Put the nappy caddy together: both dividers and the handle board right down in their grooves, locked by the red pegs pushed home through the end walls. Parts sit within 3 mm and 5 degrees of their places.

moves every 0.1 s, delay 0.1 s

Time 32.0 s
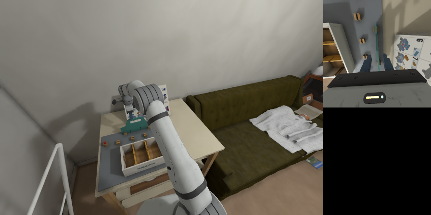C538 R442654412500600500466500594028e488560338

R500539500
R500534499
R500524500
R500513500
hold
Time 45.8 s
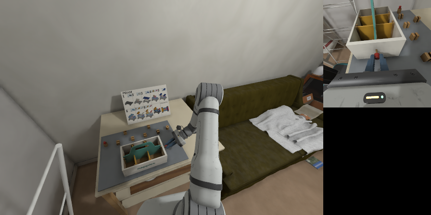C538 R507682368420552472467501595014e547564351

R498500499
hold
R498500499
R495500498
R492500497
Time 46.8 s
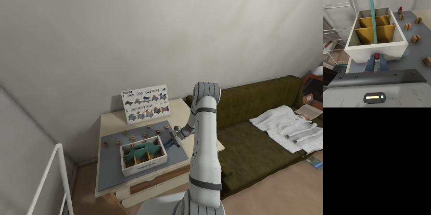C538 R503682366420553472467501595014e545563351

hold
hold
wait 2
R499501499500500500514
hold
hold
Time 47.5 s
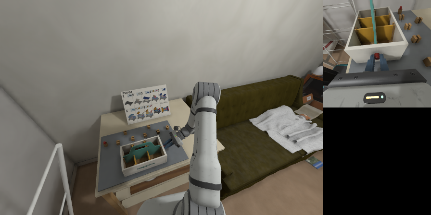C538 R503682366420553472468502595019e545563351

hold
hold
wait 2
R504488501
R505477504500500500512
R497471512
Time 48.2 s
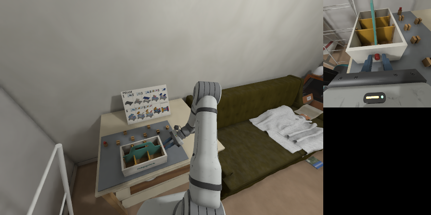C538 R504679367420553471468502595028e545562350

R485471522
R471475530
R461481533
R452487530
R447491523501500501500
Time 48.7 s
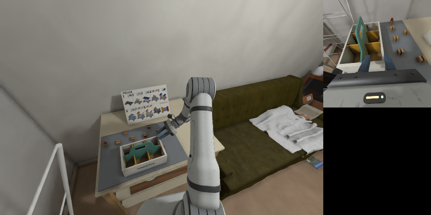C538 R488666382420553471467502594040e533557348

R443496513
R442501505
R441505500
R441506497
R441506495
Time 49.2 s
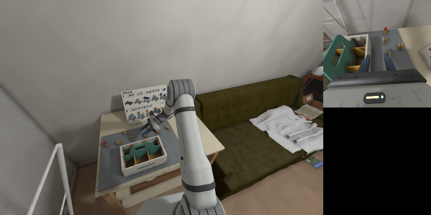C538 R460666385420553471467501594040e518559348

R441506495501500500500
R441506496
R441506495
R441506495
R442507495
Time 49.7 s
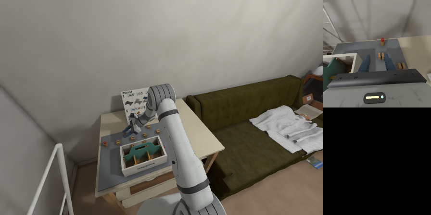C538 R429669383420553471466501594040e499564347

R444508496
R449510495501500501500
R460514495
R472518495
R484516496
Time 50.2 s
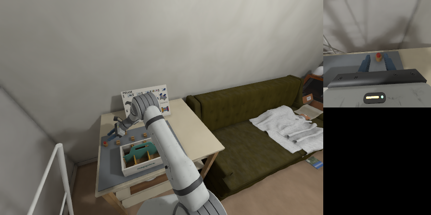C538 R403674380420553471466500594040e484573345

R492511497
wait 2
R500500500
hold
R499501500500500500488
R496506499
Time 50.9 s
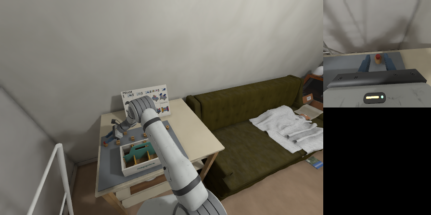C538 R399678379420553472466500594040e480577345

R492511498
R491511498499500500500
R492508498
R492507497
R492506497
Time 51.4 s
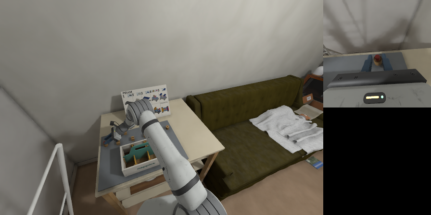C538 R395683378420553471466501594028e477582345

hold
hold
R500500500500500500472
hold
hold
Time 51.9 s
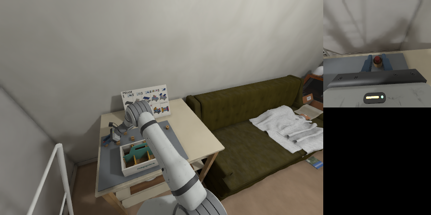C538 R394684378420553471466501594028e476583345

hold
hold
hold
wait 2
R500489500
R501477499
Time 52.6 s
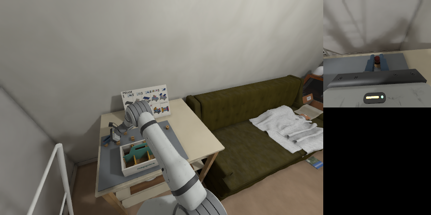C538 R394685378420553471466501594015e476583345

R502470498500500498500
R503471495500498494500
R507483486500494485500
R512497478499491476500
R515505475499490471500
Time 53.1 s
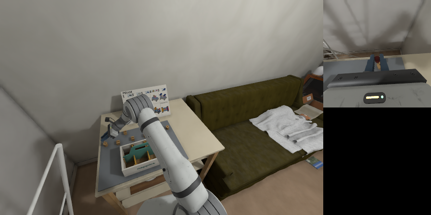C538 R395673375427561468463505593015e477572340

R516507475500489470500
R517508475500489470500
R518508475499490470500
R518507476499490470500
R518505476499489470500
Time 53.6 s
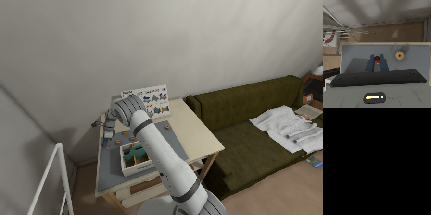C538 R404676361475587457455528585015e470570332

R517504476499489470500
R517504475499489470500
R517503476499489470500
R517502476499489471500
R518504475499490472500
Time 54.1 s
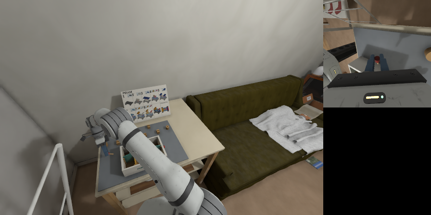C538 R413678349532584457461553575015e457580325

R519507475500491475500
R519509480500493481500
R518509486499496488500
R515506494
R510502499500499499500
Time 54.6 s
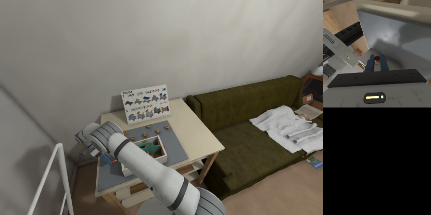C538 R423682338568564463475567570015e448591319

R504500501500500500500
hold
hold
R505500501
R509500502501499500500
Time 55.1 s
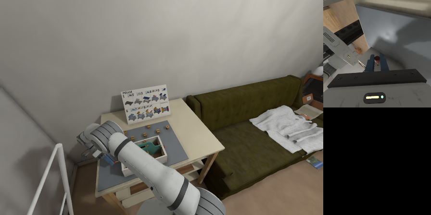C538 R425682337568563463475567570015e449590319

R509500502
R507500502
R506500502
R507499502
R508499502
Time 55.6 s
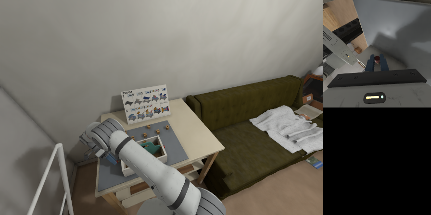C538 R429682338569563464475567570015e450587320

R508500503
R506500502
hold
hold
R505500502
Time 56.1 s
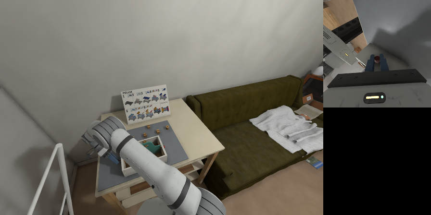C538 R432682339568564464475567570015e452586321

R509500503
R510500503
R510500503
hold
R503500501
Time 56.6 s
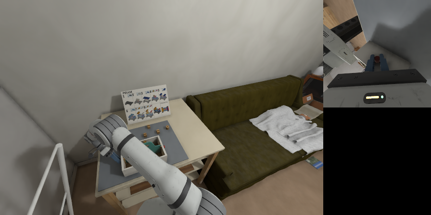C538 R435682341569563464475567570015e453584322

hold
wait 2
R500500500500500500513
R499500500
hold
hold
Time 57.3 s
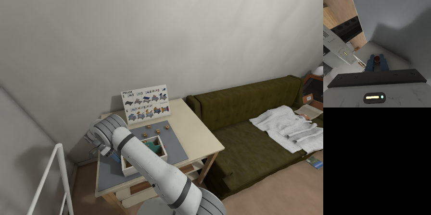C538 R435682341568563464475567570019e453584322

hold
hold
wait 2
R496491506
R493481512501500501522
R491470512504502506500
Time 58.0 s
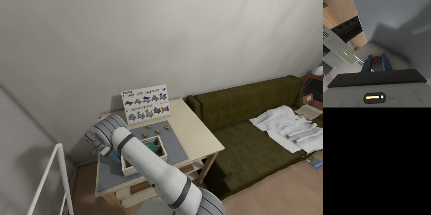C538 R434680342568564464475566570028e453583322

R492463506509504513500
R493458497513505520500
R495458491515506523500
R496463491514506521500
R497471493511505516500
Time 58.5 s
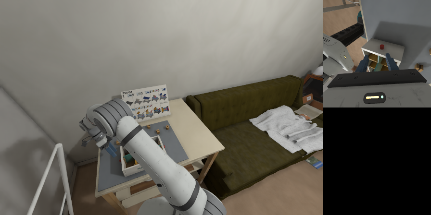C538 R430662343547584473465545582050e465559315

R497483496506503510500
R498491498503501505500
hold
hold
R500500499500500500500
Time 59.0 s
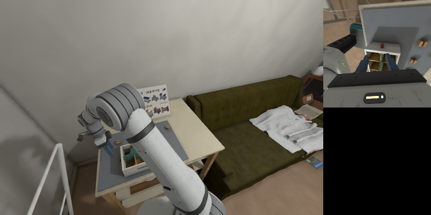C538 R429653341530594482463529588050e474545308

hold
hold
hold
hold
hold
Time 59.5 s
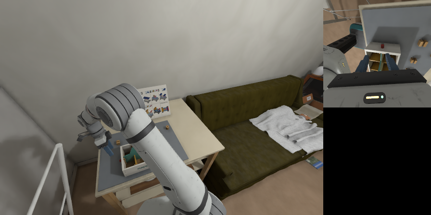C538 R429653341530594482463529588050e474545308

hold
hold
hold
hold
hold
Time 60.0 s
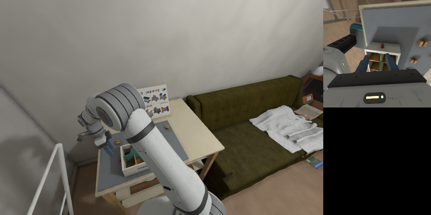C538 R429653341530594482463529588050e474545308

done
